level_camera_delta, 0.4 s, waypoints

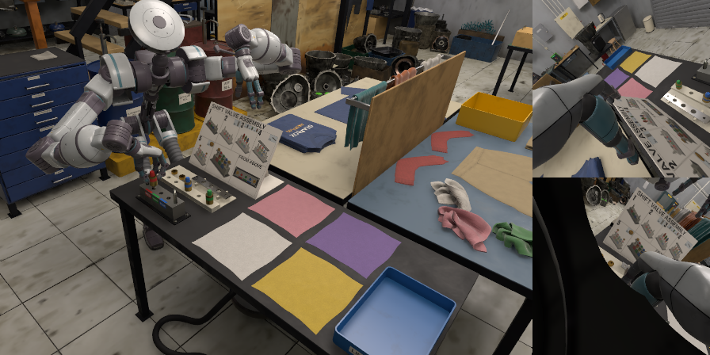R -397 822 1273, 3 100 0, 65 -2 76, 19, tips 22 37 153, 31 74 154, 6 79 154. L -50 597 1546, 0 100 0, -54 0 84, 119, tips 22 14 152, 30 -130 154, 6 -130 154. Base. Camera 941, 3 53 85, 100 -5 0

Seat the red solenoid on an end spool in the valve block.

R499507500500500500485t501515496i499491497m500494497 L500500500
